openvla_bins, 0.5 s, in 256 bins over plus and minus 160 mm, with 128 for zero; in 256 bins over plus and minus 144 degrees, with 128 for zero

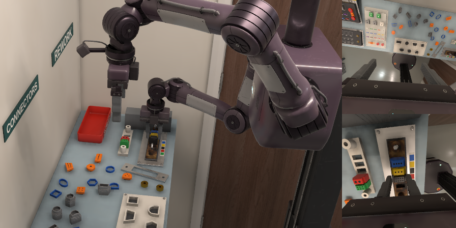R -68 84 1972, -7 86 51, 99 10 -2, 35. L -129 -23 1240, -7 86 51, 1 -51 86, 110. Base. Camera 1138, 7 -86 -51

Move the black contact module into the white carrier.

128 128 128 128 128 128 0 128 128 128 128 128 128 255 128 128 128
